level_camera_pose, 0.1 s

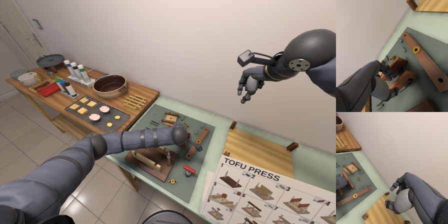R 266 292 359, 0 100 0, 10 0 99, 17, tips 15 24 124, 15 69 125, 6 43 74, -10 40 66, -22 39 60. L 52 619 397, -27 95 15, -47 0 -88, 26, tips 15 -26 124, 24 -67 125, 6 -67 125, -10 -40 66, -21 -39 60. Base. Camera 1515, 0 72 69, 100 0 0
R566573340500600500510500599017t500500500i500500500m500500500r500500500l500500500 L513655349473595515453500412026t500500500i500500500m500500500r500500500l500500500 B500500500

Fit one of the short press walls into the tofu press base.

R566573340500600500510500599016i501501500m500500501r499500500 L513659350472595514452499412016t500496500i500505500m500505500l500500499
